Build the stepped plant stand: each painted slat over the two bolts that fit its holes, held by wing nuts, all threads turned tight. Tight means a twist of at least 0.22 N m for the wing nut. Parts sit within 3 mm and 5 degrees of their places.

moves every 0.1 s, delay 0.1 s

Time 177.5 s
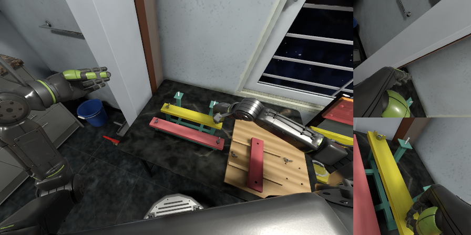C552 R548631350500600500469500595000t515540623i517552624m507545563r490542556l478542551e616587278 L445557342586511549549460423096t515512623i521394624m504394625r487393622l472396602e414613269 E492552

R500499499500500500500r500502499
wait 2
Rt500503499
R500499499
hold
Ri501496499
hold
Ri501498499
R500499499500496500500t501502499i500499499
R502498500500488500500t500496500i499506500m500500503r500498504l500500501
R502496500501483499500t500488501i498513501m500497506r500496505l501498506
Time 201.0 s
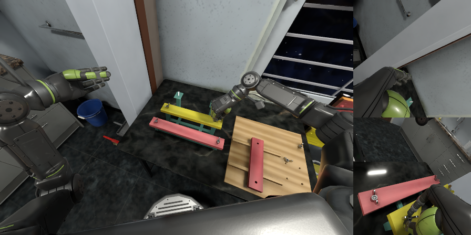C552 R549629350500600499403500474004t515532624i516557626m507545565r490542557l478541552e610572297 L445556341586511549549460423096t515512623i521394624m504394625r487393622l472396602e414612269 E492552

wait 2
Rt500508498
R501499499t500504499i501496499
Rt500499500i500501500
R502498499t500497500i500502500
R504497499t500495500i499504500
R504496499t500489500i499512499m500500502r500500502l500499502
R504496501t500492500i499513498m500501504r500499504l500499504
R504497506i500511498m500499506l500499503
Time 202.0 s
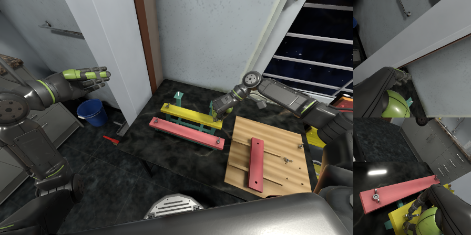C552 R551628350500600499403500474016t515525625i515567626m507545566r490542558l478541553e611571297 L445556341586511549549460423096t515512623i521394624m504394625r487393622l472396602e414612269 E492552

R505498511i500503500m500500504
R507498511i500499501m500499505r500500502l500500502
R509499509i500497501m500499504
R513499506501500500500i500495500r500500502
R516499501i500493499r500500502l500500502
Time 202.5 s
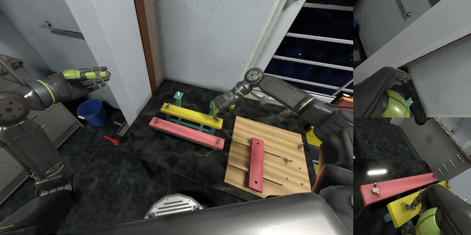C552 R555628355500600499403500474023t515522624i515577626m507544573r490541562l478540557e609572299 L445556341586511549549460423096t515512623i521394624m504394625r487393622l472396602e414612269 E492552

R518500495i500492499
R516500488i501491499r500500502l501500501
R509499482i502491499l501500501
R500499479r500499501
R491500482r500499501l500499501
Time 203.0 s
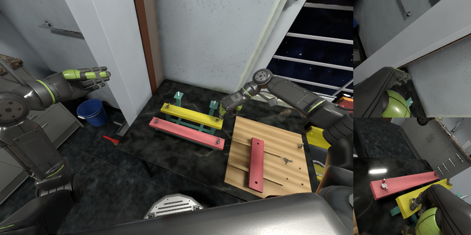C552 R561628351500600500403500474018t515522624i515567625m507543574r490541565l479540559e614570292 L445556341586511549549460423096t515512623i521394624m504394625r487393622l472396602e414612269 E492552

R484500488i500502500
R482499496i499504501
R483499502i499505501
R486499507
R491499510
